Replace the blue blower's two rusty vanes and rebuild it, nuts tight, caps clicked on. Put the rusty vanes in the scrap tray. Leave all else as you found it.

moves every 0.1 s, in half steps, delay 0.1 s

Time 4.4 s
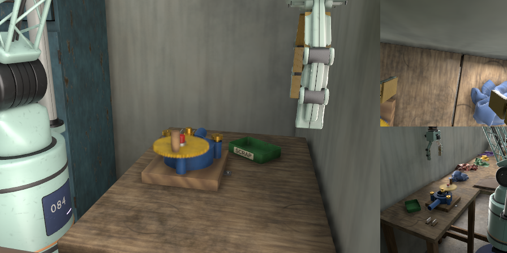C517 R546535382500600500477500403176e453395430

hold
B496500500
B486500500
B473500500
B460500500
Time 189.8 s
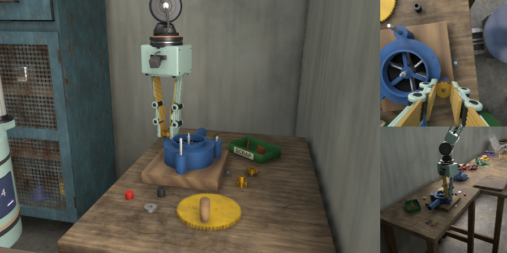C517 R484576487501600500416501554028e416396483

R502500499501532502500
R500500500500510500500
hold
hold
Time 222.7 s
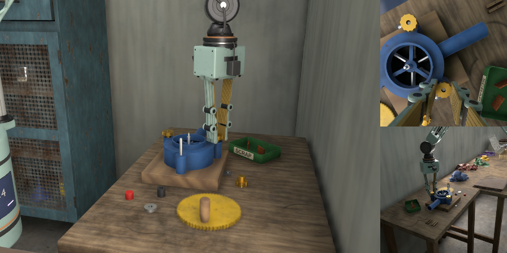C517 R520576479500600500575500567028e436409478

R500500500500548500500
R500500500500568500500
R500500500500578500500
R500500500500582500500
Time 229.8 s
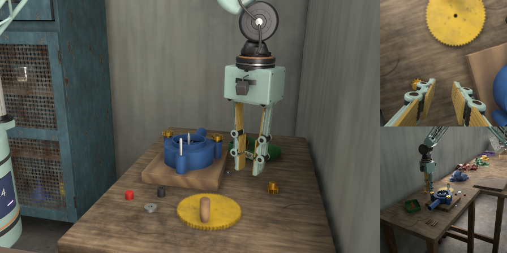C517 R539585448500600500422500562037e451424460

R556508471
R539524479
R518538490
R506540498
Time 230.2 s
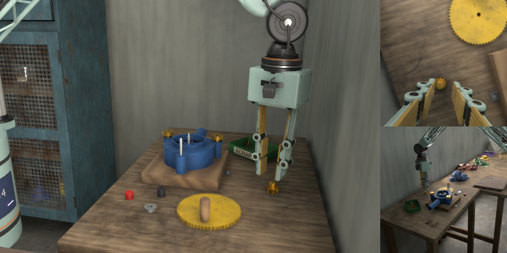C517 R551587442499600501422498562037e458432457

R500530500
R500516500
hold
hold
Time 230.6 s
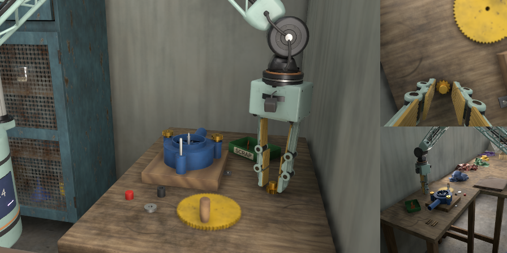C517 R552593441500600500422499562037e461435456

hold
R500500500500500500463
hold
hold
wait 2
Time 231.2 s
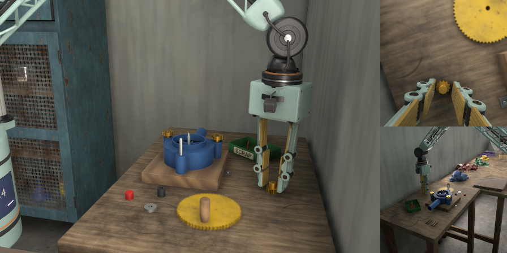C517 R552593441500600500422500562037e461435456

hold
hold
hold
hold
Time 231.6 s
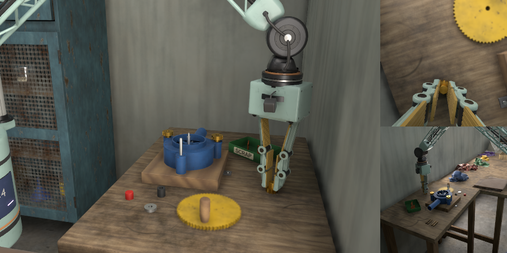C517 R552593441500600500422500562017e461435456

hold
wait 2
R496482501
R489460506
R470438518
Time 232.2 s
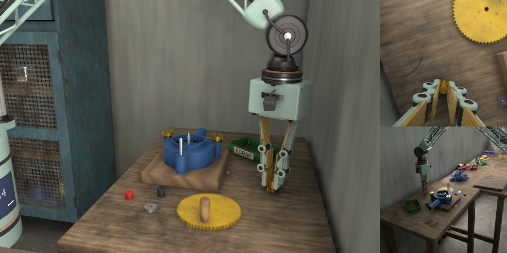C517 R551591441500600500422500562016e460434456

R451434531
R435436540
R430442542499498503500
R426450545
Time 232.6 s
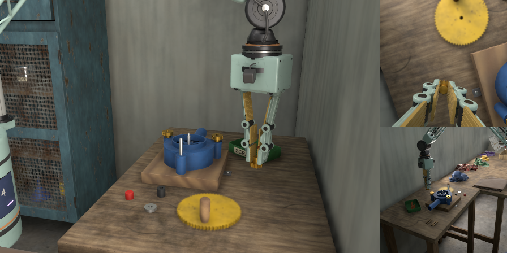C517 R540577448502600500421502562016e449421461

R423454548
R421458547
R421462547
R419466549
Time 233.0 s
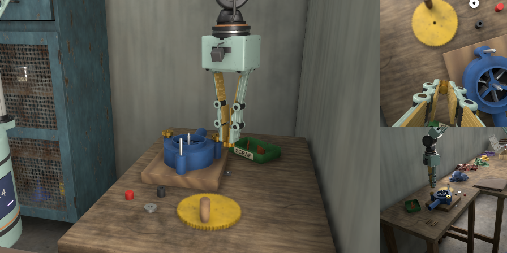C517 R523568458502600499421503561016e434408467

R419472549
R419480549
R424490546
R443504533
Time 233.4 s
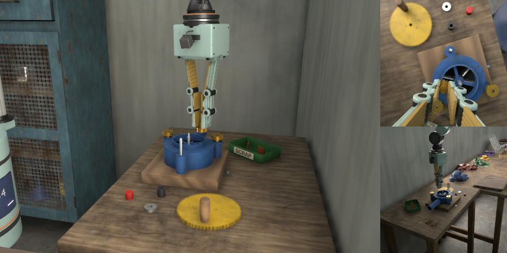C517 R506562469502600499421502561016e420398473

R467516521
R488516508
hold
hold
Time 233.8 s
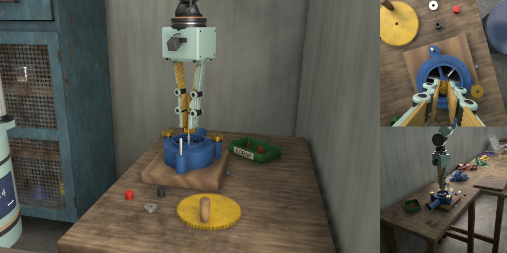C517 R500564473500600499421501561016e416396476

hold
R500504500500498500500
R500506500
R500510500
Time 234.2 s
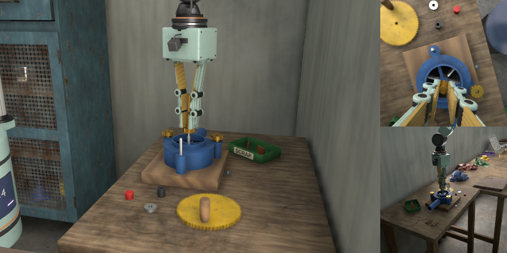C517 R500565473500600500421500561016e417396475

R498512501
R500516500
R500516500
hold
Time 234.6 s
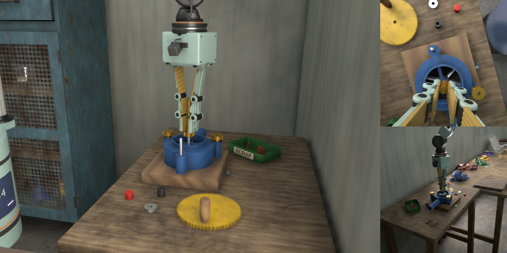C517 R500568473500600500421500561016e419397475

hold
hold
R500514500
R500522500
R500530500
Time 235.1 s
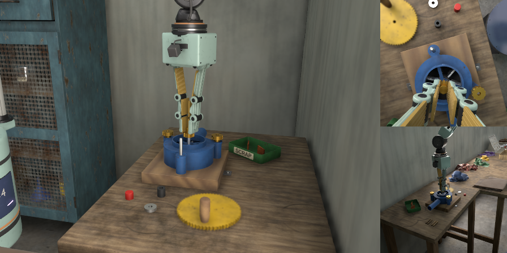C517 R500568473500600500420500561016e419398475

R500536500
R500536500
hold
hold
R500524500
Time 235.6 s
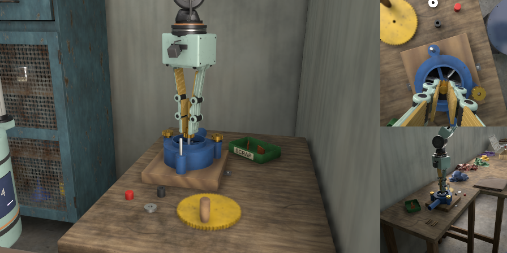C517 R500568473500600500421500561016e419398475

R500514500
R500504500
R500496500
R500490500
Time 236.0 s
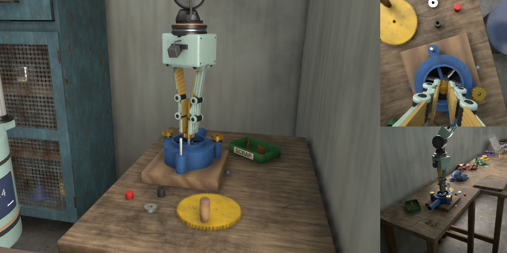C517 R500568473500600500421500561016e419398475

R500486500
R500488500
hold
hold
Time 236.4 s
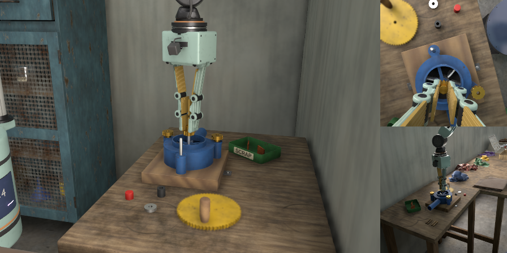C517 R500567473500600500421500561016e418397475

R500502500
R500508500500500500520
R500508500
hold
hold
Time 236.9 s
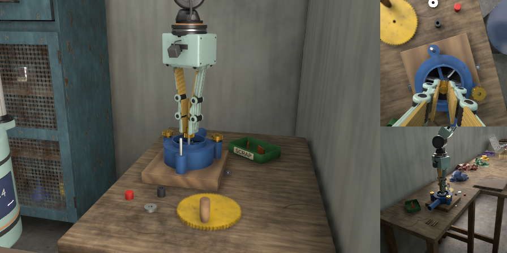C517 R500568473500600500421500561020e419398475

hold
hold
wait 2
R500480500
R498458494
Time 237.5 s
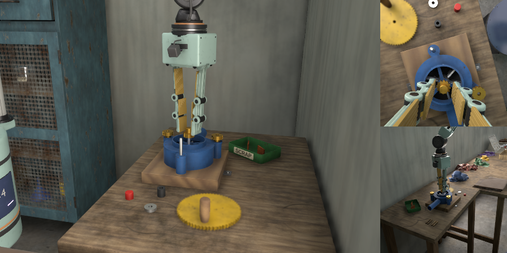C517 R500568473500600500421500561037e419398475

R487448473
R478458444
R468476420
R460498408
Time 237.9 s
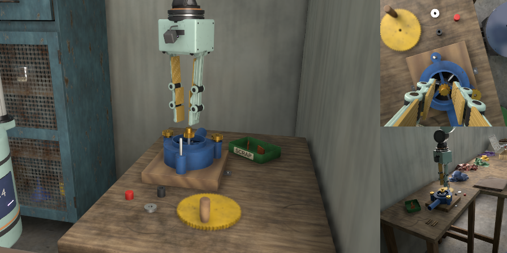C517 R497559467501600500420501561037e411393473

R458522404
R461540407
R466564421
R470578434
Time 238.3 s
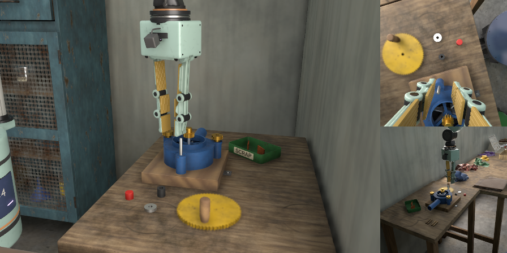C517 R489562447501600501420500561037e408393463

R480592452
R485594467
R493580484
R496556493
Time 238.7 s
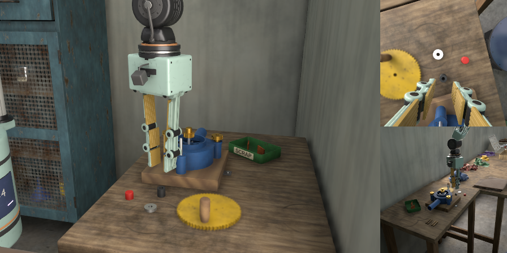C517 R484581436500600501421499561037e419399454

R500528500
hold
R500500500
hold
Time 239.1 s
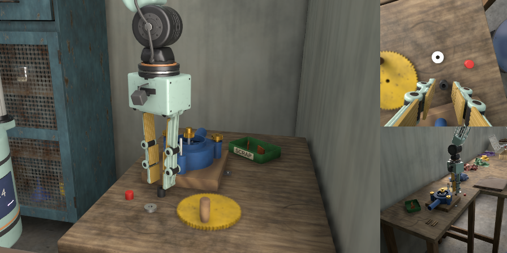C517 R484588435500600500420500561037e424403452

hold
hold
R500516500
R500534500
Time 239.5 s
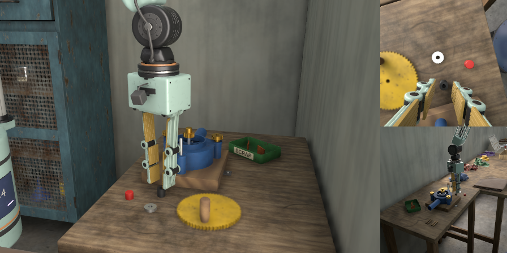C517 R484588435500600500421500561037e424403452

R500538500
R498528501
R500514500
hold
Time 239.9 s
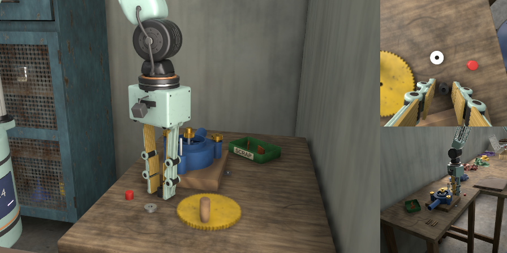C517 R483595435500600500421500561037e429407451

hold
R500500500500500500463
hold
hold
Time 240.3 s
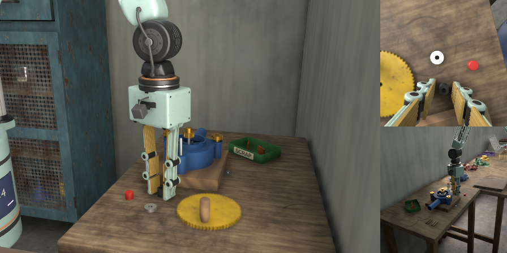C517 R484595435500600500421500561033e430407451

hold
hold
hold
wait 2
R501476502
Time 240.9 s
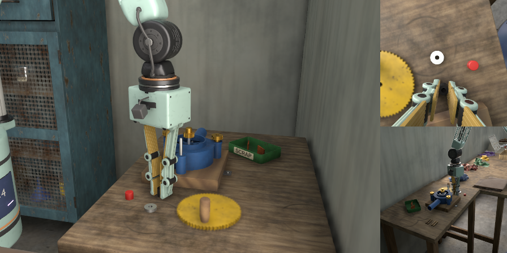C517 R484595435500600500421500561017e430407451

R501450502
R504420507
R511408515
R518400530
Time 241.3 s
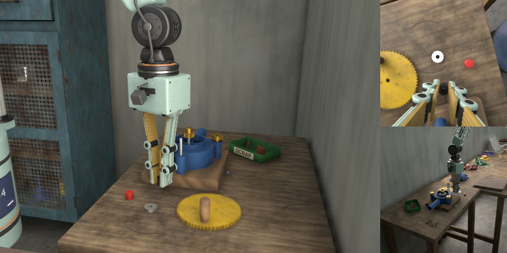C517 R484586436501600500421501561017e422402453

R528408541
R539424555
R541444562
R534476554
